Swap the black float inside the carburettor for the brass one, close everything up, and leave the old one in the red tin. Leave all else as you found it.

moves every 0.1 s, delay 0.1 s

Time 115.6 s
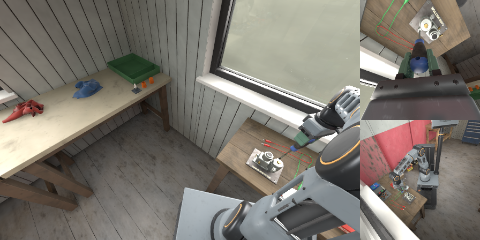C549 R616612321500600500406500467031e556539265 E512549

R502504501501440500500
R502504501502440500500
R501504501502439500500
R501503502501444500500
R501499502501464500500
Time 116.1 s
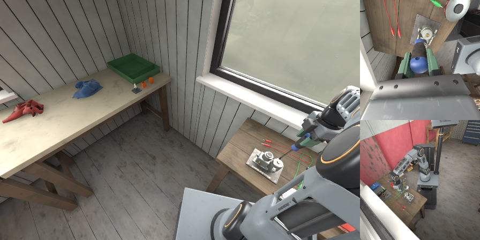C549 R616612320499600500488500401031e557539265 E512549

R500495501501491500500
R499494501501522499500
R499496500501547500500
R499499500501557500500
R499500500500558500500
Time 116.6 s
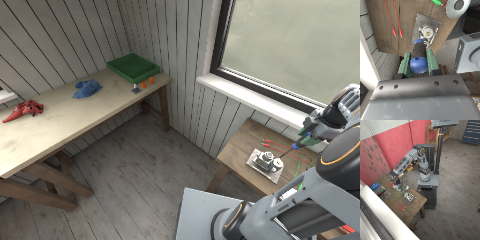C549 R616610321499600501462501408031e556539264 E512549

R499500500500559500500
R499500500500559500500
R499499501500559501500
R499500501500559501500
R500500501500559500500
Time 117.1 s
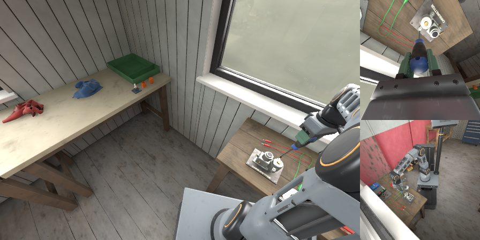C549 R616610321500600501400500494031e556538264 E512549

R500500501500559500500
R500500502500559500500
R500500502500559500500
R500499501500559500500
R501499500500559500500
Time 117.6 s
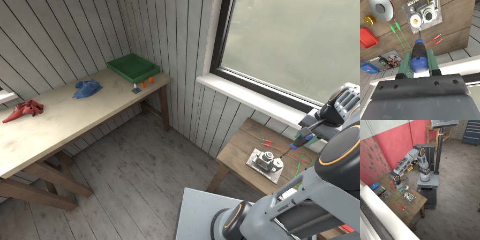C549 R616610322501600500452501587031e556539265 E512549

R502500501501559500500
R502500501501560500500
R501500500500559500500
R501500499500559500500
R501500499500559500500
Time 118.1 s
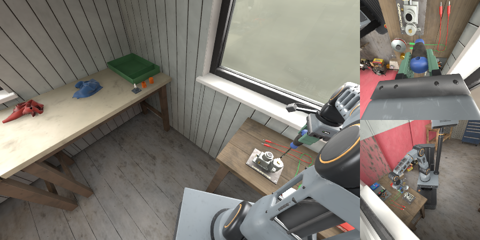C549 R616610322501600499558500581031e557539265 E512549

R501500499500559500500
R501500500500559500500
R501501499500555500500
R500505499500534500500
R500509500500512500500
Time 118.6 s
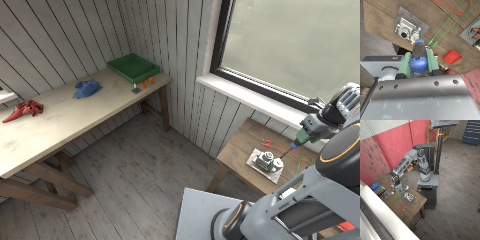C549 R617610321499600499600500490031e557539266 E512549

hold
R500504500
hold
hold
R500504501500475500500
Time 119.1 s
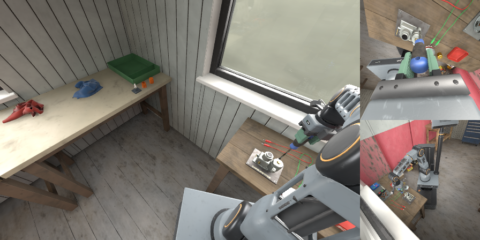C549 R617612321499600499599501486031e558539266 E512549

R500505502500450500500
R500505501500441499500
R500505501501440499500
R500505501500440499500
R500505501500440499500
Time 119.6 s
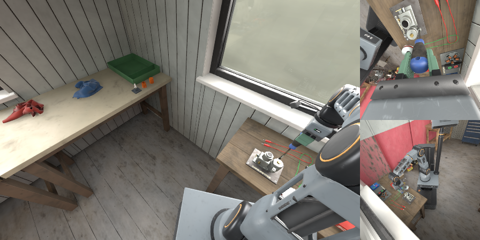C549 R616612322500600499571501570031e558539266 E512549

R500505501500439499500
R500505500501440499500
R500505500501440499500
R500505500501439499500
R501505500501440499500
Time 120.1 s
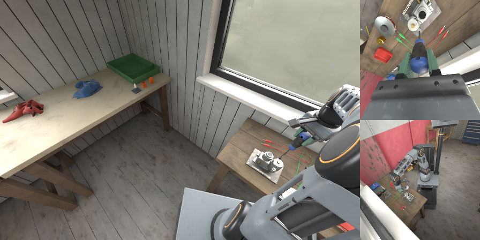C549 R616612322500600499468501595031e557539266 E512549

R501505500501440499500
R501505500501440499500
R501505500501440499500
R501505500501440499500
R502505500501440499500
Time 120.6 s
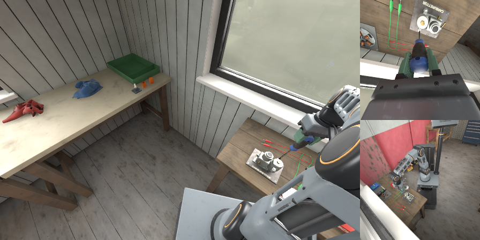C549 R616611321500600500401500513031e557539265 E512549

R502505500502439499500
R502505500501444500500
R501505501501465499500
R500505501501487499500
hold
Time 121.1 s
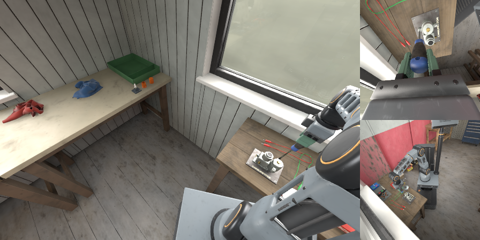C549 R616611321499600500426500433031e557539265 E512549

hold
R501498502
R500492505501503500500
R497489525501520500500
R494492547501539499500
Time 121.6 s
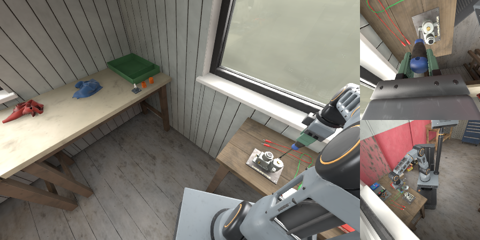C549 R616609323499600501422500437031e556539265 E512549

R493498558500547500500
R493502560501550500500
R493507560501551500500
R493511560501550500500
R493518557501550500500
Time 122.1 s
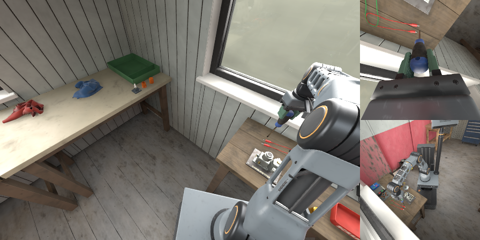C549 R612610354501600500403501522031e564546282 E512549

R494525550501548500500
R496532534500537500500
R499533517500524500500
R500521505501512500500
R500507501
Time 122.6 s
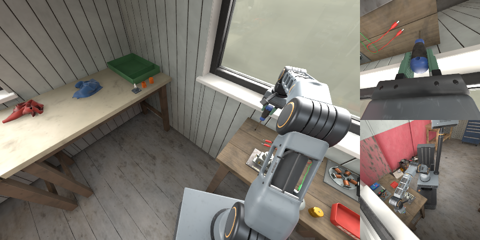C549 R610625373501600500438501578031e569559300 E512549

hold
R500500500500500500500
hold
R500500499500500500508
R501503500
R500506499499500501500
R491507491
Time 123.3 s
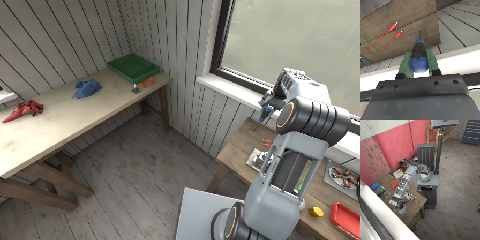C549 R610626373501600500439500579031e569559300 E512549

R481507482
R474510477
R473513478
R473517478
R473520479
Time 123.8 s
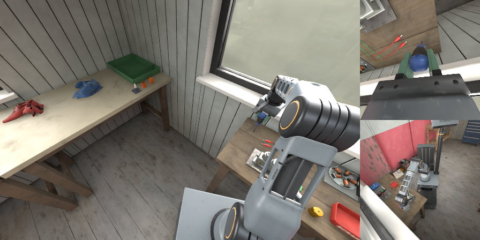C549 R600630365501600500439500579032e563552293 E512549

R475522481500501501500
R477521482
R479524483
R481526484
R482528486
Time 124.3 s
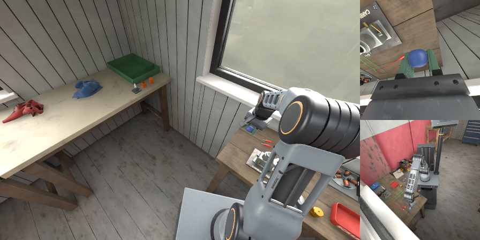C549 R587642355501600500440500580032e558547288 E512549

R484530488
R487532490
R490533492
R493529494
R495524495
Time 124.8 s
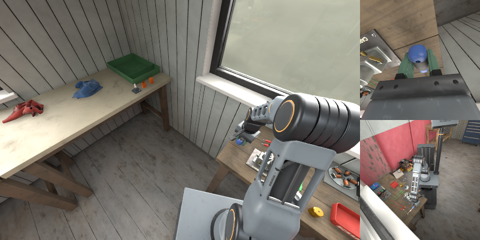C549 R579659348500600500440500580032e557549292 E512549

R496517497
R497511498
R499505499
hold
hold
